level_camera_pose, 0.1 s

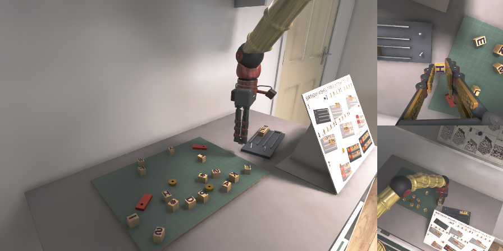R 189 361 727, 0 100 0, -47 0 -88, 23. Base. Camera 445, 0 40 91, 100 1 0
R547590432500600500453500412023 B500500500

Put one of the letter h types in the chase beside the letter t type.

R554590439500600500421500439020
